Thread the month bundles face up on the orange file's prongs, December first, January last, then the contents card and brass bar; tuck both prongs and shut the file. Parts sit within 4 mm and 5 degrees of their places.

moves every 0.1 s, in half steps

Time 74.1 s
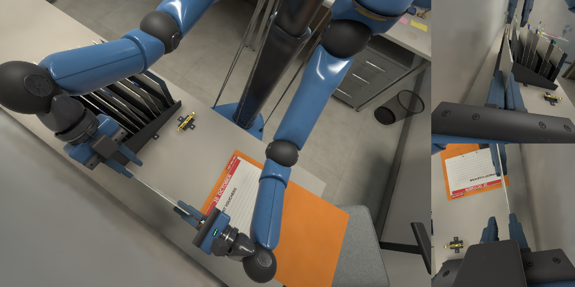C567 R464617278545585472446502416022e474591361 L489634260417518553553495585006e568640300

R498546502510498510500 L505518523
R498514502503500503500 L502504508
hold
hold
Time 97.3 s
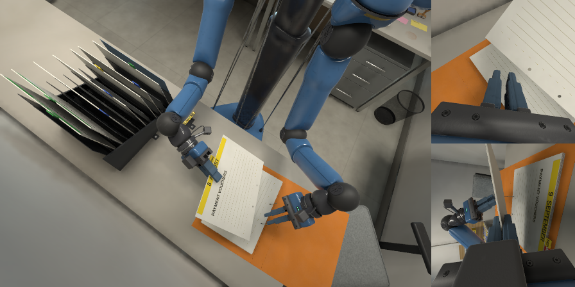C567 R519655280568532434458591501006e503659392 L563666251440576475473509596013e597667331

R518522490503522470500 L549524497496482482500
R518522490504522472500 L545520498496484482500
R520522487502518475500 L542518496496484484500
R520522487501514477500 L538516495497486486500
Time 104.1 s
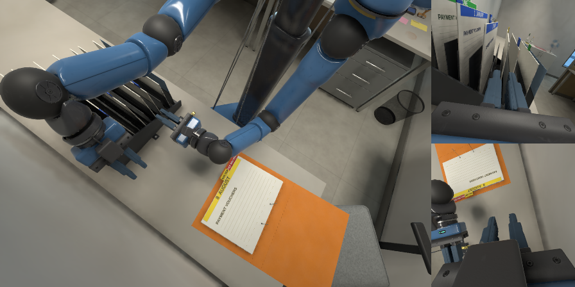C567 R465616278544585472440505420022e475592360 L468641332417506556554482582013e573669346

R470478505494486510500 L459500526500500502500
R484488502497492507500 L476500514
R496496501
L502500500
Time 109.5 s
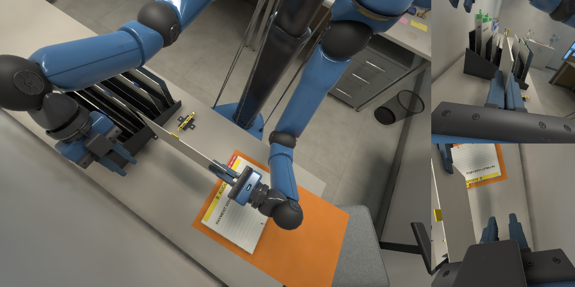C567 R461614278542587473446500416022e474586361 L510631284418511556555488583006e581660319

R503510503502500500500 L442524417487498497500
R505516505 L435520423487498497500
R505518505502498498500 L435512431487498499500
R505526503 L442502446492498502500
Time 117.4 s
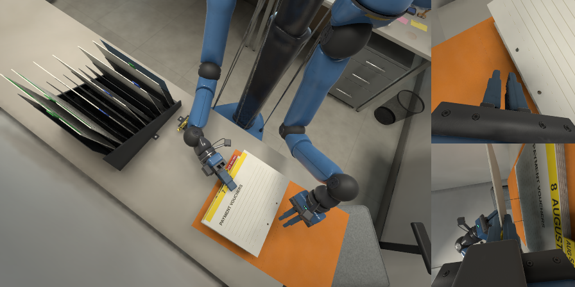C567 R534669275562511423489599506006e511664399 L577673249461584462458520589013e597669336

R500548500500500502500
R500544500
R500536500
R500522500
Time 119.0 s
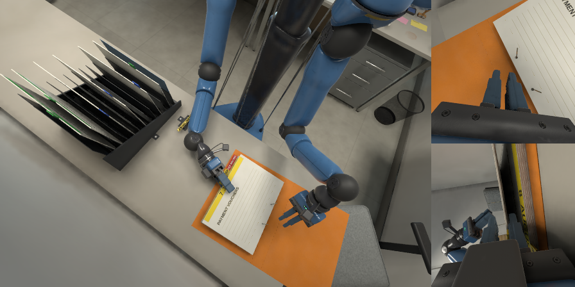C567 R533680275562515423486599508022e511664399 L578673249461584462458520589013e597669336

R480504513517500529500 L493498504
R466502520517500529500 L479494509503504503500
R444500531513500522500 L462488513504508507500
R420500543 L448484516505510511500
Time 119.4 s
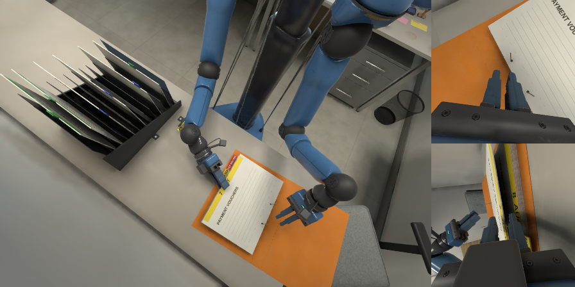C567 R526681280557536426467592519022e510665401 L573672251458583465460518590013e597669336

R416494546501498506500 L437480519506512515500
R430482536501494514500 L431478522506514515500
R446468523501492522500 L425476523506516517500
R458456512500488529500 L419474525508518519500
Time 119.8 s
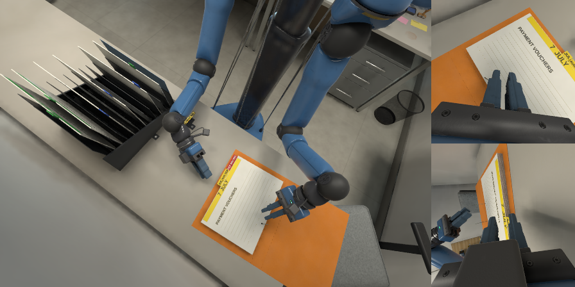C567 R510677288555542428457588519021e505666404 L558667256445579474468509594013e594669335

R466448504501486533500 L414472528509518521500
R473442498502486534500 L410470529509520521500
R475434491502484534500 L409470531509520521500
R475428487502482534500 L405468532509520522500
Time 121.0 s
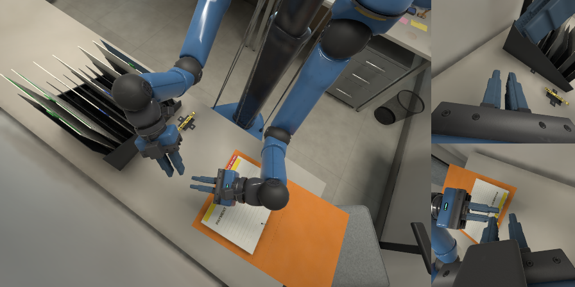C567 R486630280536577447407535487021e489633370 L496646278413544522516484597013e577663326

R426426490491472525500 L407466532509520522500
R421430494491470523500 L409468533507520521500
R417434496490470521500 L411468533507518521500
R416436503488470519500 L413468532509518521500
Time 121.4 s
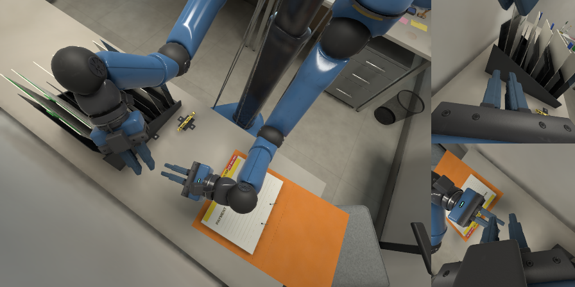C567 R468614278534580451408517464021e478614364 L476639285412528538534481592013e567658322

R415440507488470517500 L417470531508518519500
R416442511490468519500 L419472531506516519500
R422446518490468519500 L423476530506514517500
R427452523489470517500 L429478531506512515500
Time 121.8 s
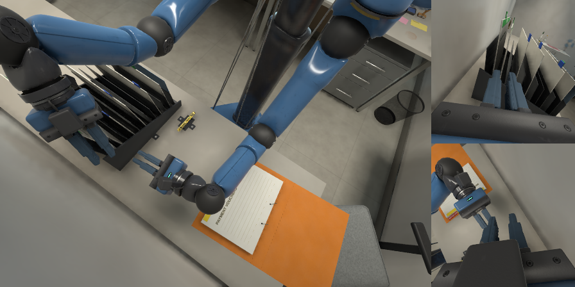C567 R450602281535581453419501442021e468596365 L457633292415513551548481586013e557652320

R434458525491470516500 L433482530505510511500
R441460528491472516500 L439486528504508509500
R450466526493476514500 L447490529501504506500
R462474523494482510500 L455498527500502502500
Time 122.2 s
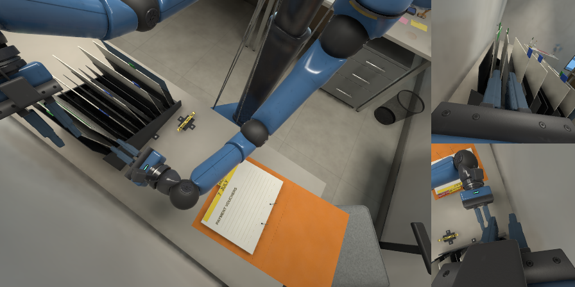C567 R437594287536582455433489426021e461580369 L444630299417506556555482582013e548646320

R475482516495488507500 L468500522
R489492507499494504500 L486500509
hold
R504500499
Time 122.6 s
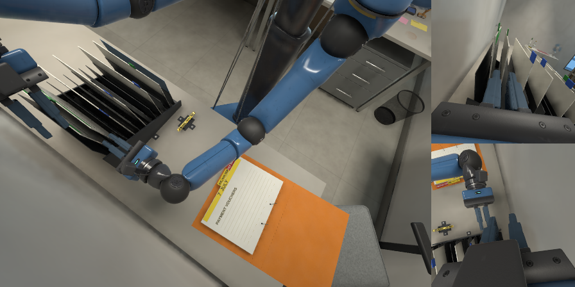C567 R433591289535583456438485423021e460575371 L439630302418505557555482582013e546645321

hold
hold
L483500514
L463502527
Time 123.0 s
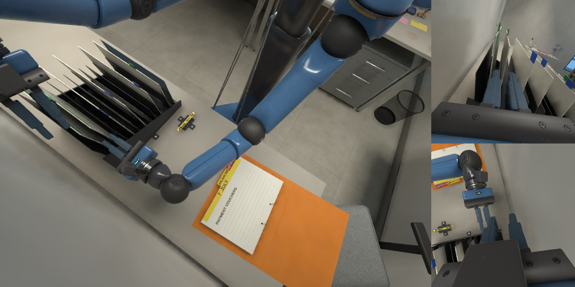C567 R434591289535583456438485423021e460576371 L438630303418505557555482582013e545645321

L448502534
L441502538
L446502535
L461502527
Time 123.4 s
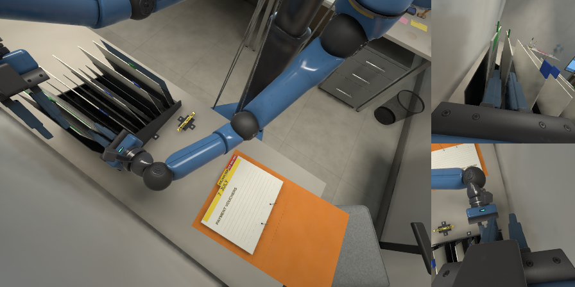C567 R434591289535583456438485423021e460576371 L426631311418505557555482581013e539641324

L481500515
hold
hold
L502498500500500500487
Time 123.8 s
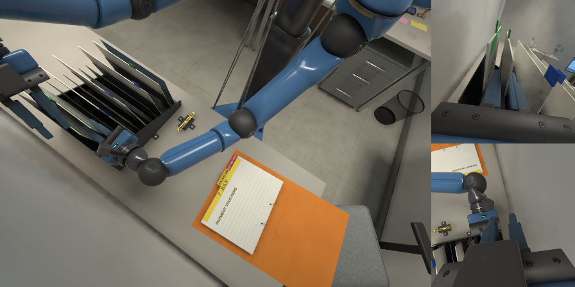C567 R434591289535583456438485423021e460576371 L424631313418505557555482582013e537640325

hold
hold
hold
hold
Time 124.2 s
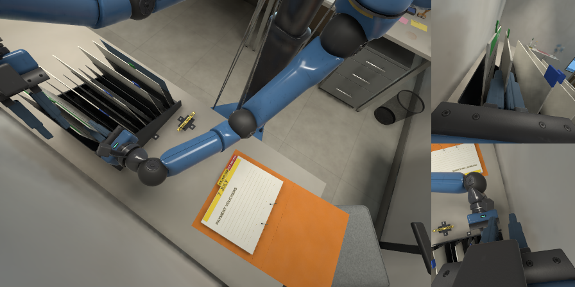C567 R434591289535583456438485423021e460576371 L424631313418506557555482582007e537640325

hold
L500496498
L497480497
L497460495
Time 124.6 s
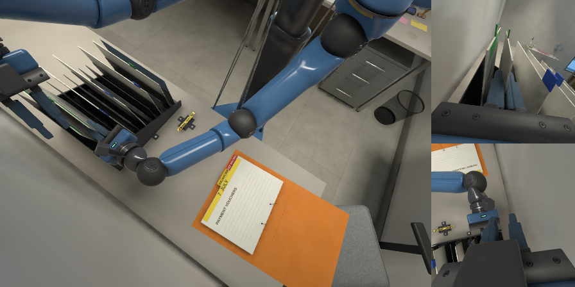C567 R434591289535583456438485423021e460576371 L424629312418506557555482581006e537639324

L496438493
L497426495
L499438496500498502500
L500462498
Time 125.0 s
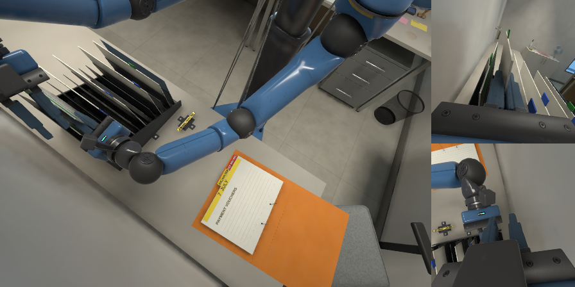C567 R434591289535583456438485423021e460576371 L423616311417506556554482582006e535635322

L500484500
hold
L500498502
L500498502500500502500
L506498499
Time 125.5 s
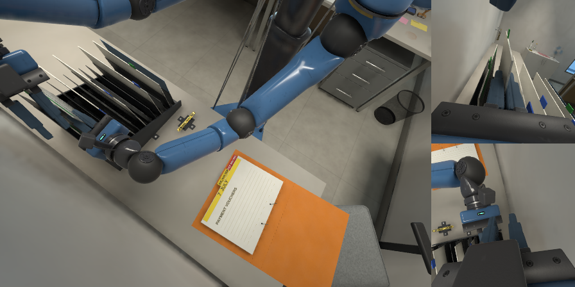C567 R434591289535583456438486423021e460576371 L423615311417506556554483582006e534635322

L526498486
L550496468
L574498454500502502500
L588498445
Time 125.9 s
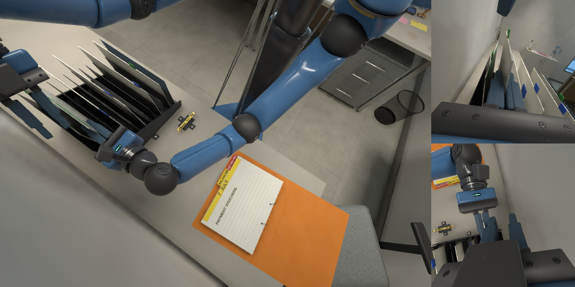C567 R434591289535583456438486423021e460576371 L435615303418505556555483582006e540638319

L591498442
L591498442
L591498442
R502500500 L591498442
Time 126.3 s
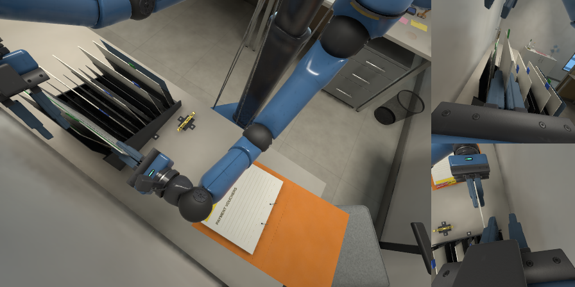C567 R434591289535583456438485423021e460576371 L455614290418505556555483582006e550642313

R510502491 L593500442
R522504481 L593500442
R533510474502500502500 L591498442
R542516470502498502500 L591498442
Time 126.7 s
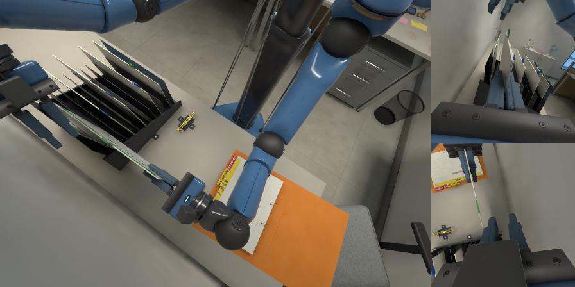C567 R439593284535583457438486423021e462576369 L475615276418505557555483582006e560643307

R550524468504498499500 L591498442
R555530471506496499500 L587504443
R560540476508494498500 L566530456493500497500
R563550481510494498500 L540560470485500495500
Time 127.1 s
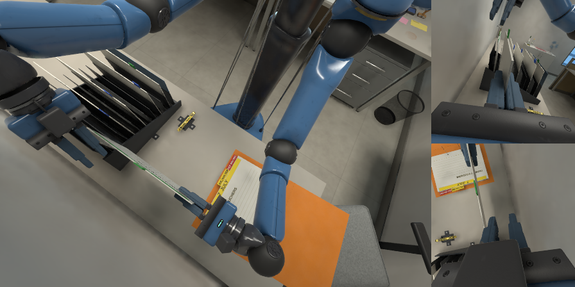C567 R452601278538585463441491420021e469578364 L491619265418509556555485582006e568642301

R565562487514492497500 L514574480481500496500
R564572493513492495500 L496572484481498496500
R557574497511492495500 L486558491484498500500
R545570500509494496500 L483540496488498501500
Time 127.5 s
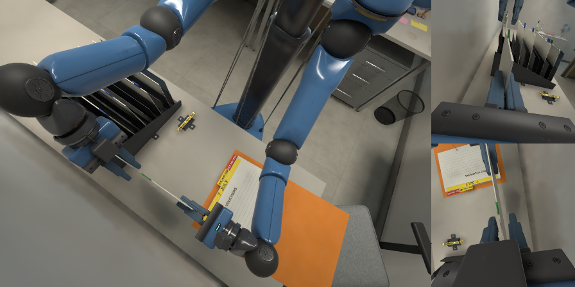C567 R464617276542587473446500416021e475588360 L490634262417517554554496584006e569643302

R525540502506496499500 L489520498
R509512502 L498504500498500500500
hold
R500498502
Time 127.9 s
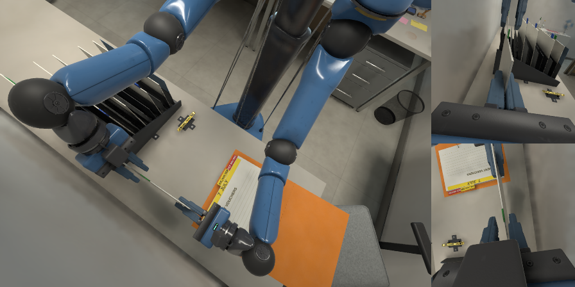C567 R467620276543587475447502415021e477591359 L490636262417519553554498584006e569643302

hold
hold
R507516496
R517534492502502500500
R524550488
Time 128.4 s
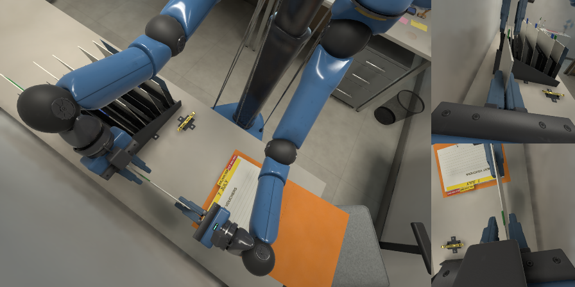C567 R468624275543587475446503416021e478593359 L490636262417519553554497584006e569643302

R527554485
R526546488
R516530490
R507516496
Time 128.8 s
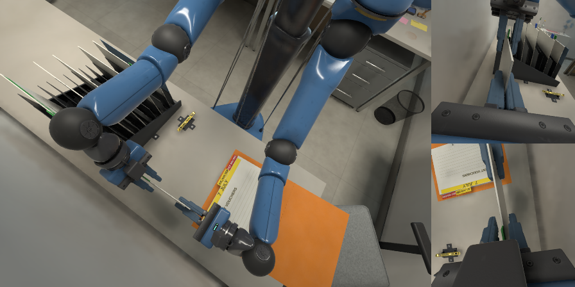C567 R473634272543587475446503416021e481597358 L490636262417519553554497584006e569643302

hold
hold
R502498502500500500478
R502498500
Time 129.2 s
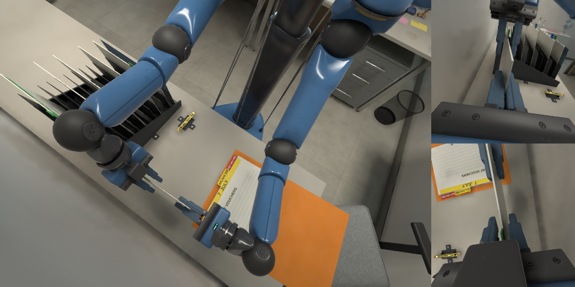C567 R473635272543587475446503416021e481598358 L490635262417519553554497584006e569643302

hold
hold
hold
hold
L500498500500500500514
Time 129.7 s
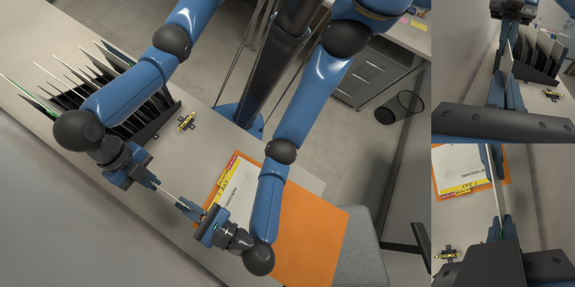C567 R473635272543587475446503416006e481597358 L490635262418519553554497584006e569643302

hold
hold
hold
R500498502
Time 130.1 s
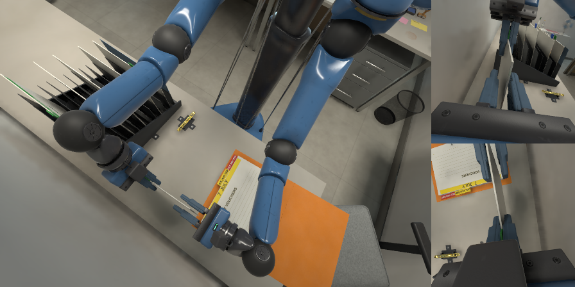C567 R473635272543587475446503416006e481597358 L490635262418519553554497584020e569643302

hold
L504500499
R500496500 L518496490
R500492500 L536490479
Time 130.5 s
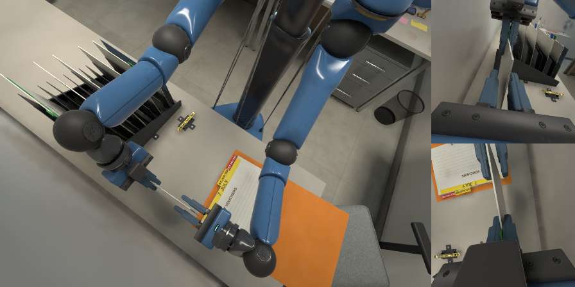C567 R473635272543587475446503416006e481597358 L491635261417519553554497584020e569642301

R498486502 L556486467
R501480504 L569486460
R508484506503506495500 L570490464498496498500
R518492508506514490500 L564498473497492495500
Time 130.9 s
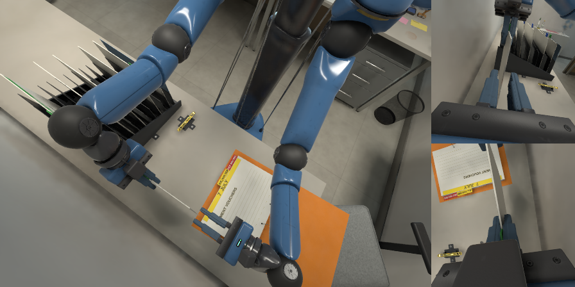C567 R474631273543587475444504417006e481597358 L505633252417519552553498585020e576639297

R527500512509520486500 L558506483498488490500
R534504513510524481500 L551514488497486488497
R542508513512526479500 L546520494497484486500
R546512514511528477500 L545522498496484484500
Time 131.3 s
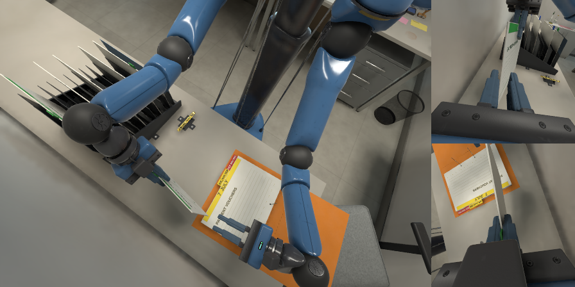C567 R481633275550582473432518429006e483609360 L516636249414528543543496590017e582644299

R549516516513528476500 L545526500494482485500
R551518515513526476500 L542528503494480485496
R552518513511526475500 L540530505494480483500
R554520512511526475500 L540532505496480482500
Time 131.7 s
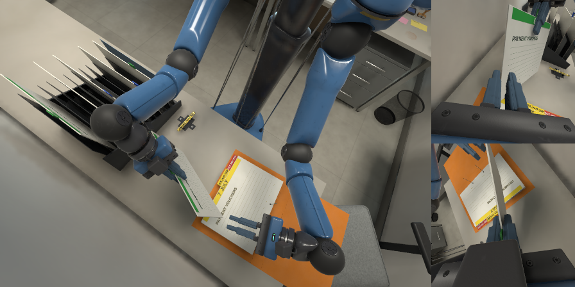C567 R492637278558575468424537447006e487623365 L526642249413540528529495596013e587651305

R552520513511526475500 L543532507496480482500
R550522511510526473500 L543532507494480483500
R545522510510524473500 L543532507494478483500
R541522509508524472500 L545534506494478483500
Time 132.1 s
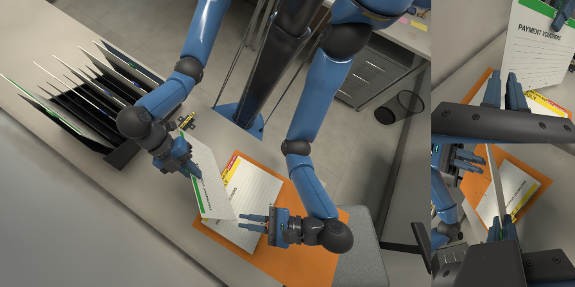C567 R503642280565565461424556466006e491636371 L535649250415552512512496599013e591657313

R537522508506524472500 L545534506494478483500
R535524508506524472500 L546532506494480483500
R532524507506524472500 L548532505496480482500
R531524503505524470500 L550532503496478482500
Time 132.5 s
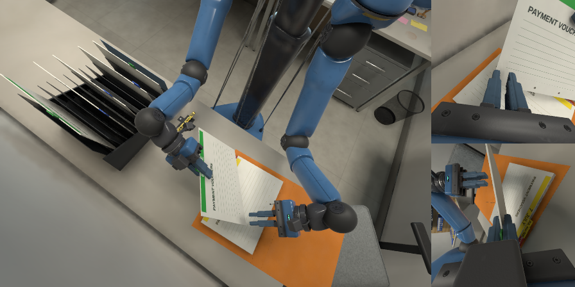C567 R511647281570552451433572482006e496647379 L545657251422563496495500600013e594663321

R527524500505524470500 L550530503494478481500
R524524499504524472500 L552528502494480481500
R522522497504524472500 L552528502496480482500
R521522493503524470500 L551528501496480482500
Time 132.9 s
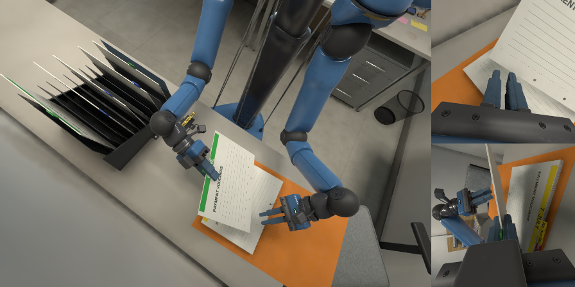C567 R517652280569539439449586496006e501655388 L557663251433572481480506598013e596666328

R521522491503524470500 L551524499496480482500
R518522490505522470500 L551522499496482482500
R518520488503522470500 L549522497498482482500
R517522486502522473500 L544522496498484482500
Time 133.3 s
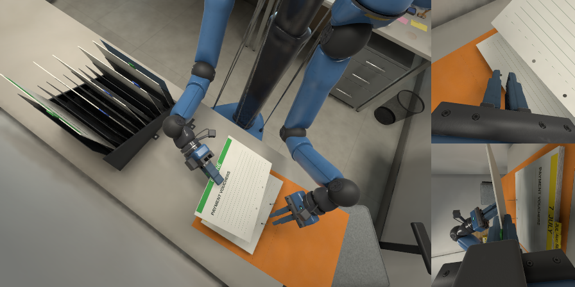C567 R521657278565525428470595506006e505661395 L568669250447579470467513594013e597668333

R517522484502518475500 L540518497496484484500
R517522484501514479500 L536516496497486486500
R519524485498508484500 L530512495497490488500
R522524489497502488500 L524508497498492492500
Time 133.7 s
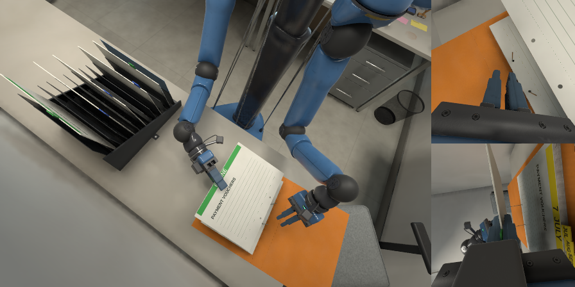C567 R525663274560515421486599508006e508663398 L576672249459584464459519589013e597669336

R515514494 L512504499
L504502499500498498500
hold
hold
